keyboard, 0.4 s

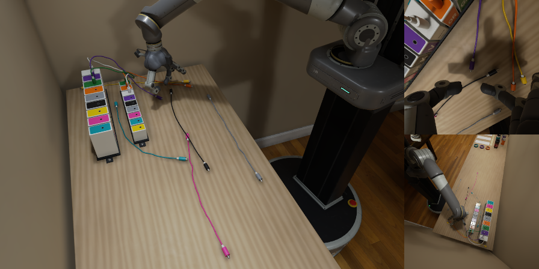R -171 742 1041, 7 100 -5, 49 1 87, 36, tips 0 -31 158, 30 125 157, 0 28 160, -30 125 157. Base. Camera 813, 0 70 71, 100 0 0

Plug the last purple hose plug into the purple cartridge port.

> a20 f33 w13 i1 e2 x1
